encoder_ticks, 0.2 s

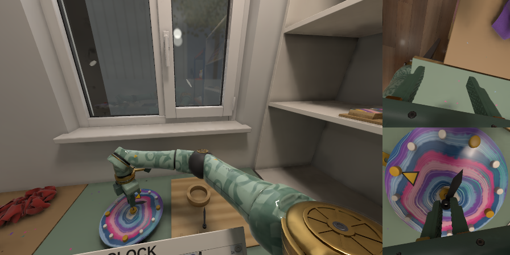R joints 87 28 -78 70 -139 110 96, 608 -198 98, 0 0 -100, -100 3 0, 15. L joints 92 44 -72 79 124 -124 -52, 585 306 182, 0 0 -100, 78 -63 -1, 70. Torso joints 259. Base. Camera 161 -70 574, 62 -70 -35, -75 -66 0
3035,2368,1158,2841,470,3296,3144,15,3092,2546,1226,2946,3464,634,1455,70,259,0,0,2048

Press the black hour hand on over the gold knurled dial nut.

3026,2367,1161,2845,460,3292,3179,8,3092,2546,1226,2946,3464,634,1454,70,259,0,0,2048
